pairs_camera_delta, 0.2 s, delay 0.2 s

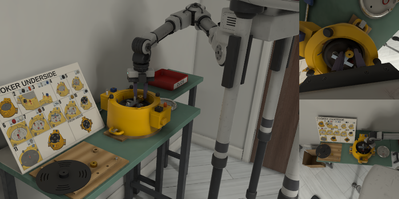R -41 -18 1415, -4 91 40, 98 -5 21, 31. Base. Camera 1447, 4 -91 -41

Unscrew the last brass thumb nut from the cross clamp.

position x=+0 y=+0 z=+0 rotation rx=-1.0 ry=+23.1 rz=+10.2 grip=-31 | base forward=+0 left=+0 turn_left=+0.0
